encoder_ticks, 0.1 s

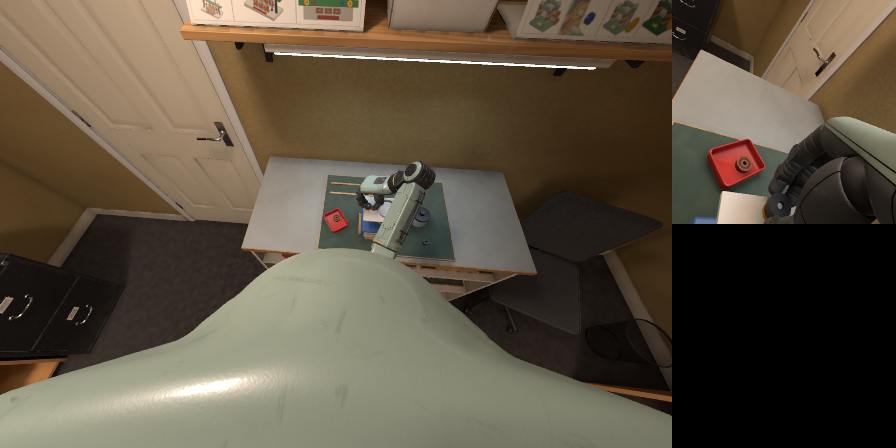R joints 26 21 93 39 -106 -73, 585 -107 176, 1 0 -100, 50 87 1, 21, tips 19 35 149, 31 75 151, 8 74 150, -13 48 79. Torso joints 833. Camera 95 2 915, 47 2 -88, 4 -100 0
2344,2287,3103,2492,844,1223,21,19,35,149,31,75,151,8,74,150,-13,48,79,833

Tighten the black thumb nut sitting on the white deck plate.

2342,2301,3083,2495,818,1188,4,20,45,146,30,70,149,8,71,148,-13,48,78,833
